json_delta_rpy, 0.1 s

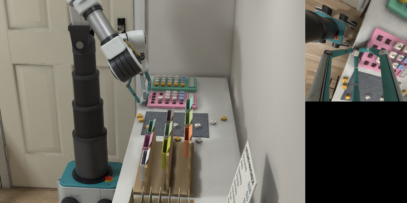R 252 6 17, 7 5 -100, 99 -14 6, 22, tips 0 -16 200, 16 9 199, -15 9 200. Base. Camera 465 -1842 853, -8 91 -41, 100 9 0

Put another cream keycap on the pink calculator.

{"arm": {"position": {"x": 6.0, "y": 1.7, "z": 8.4}, "rotation": {"roll": 0.1, "pitch": 0.1, "yaw": -1.0}, "grip": 0.04}}
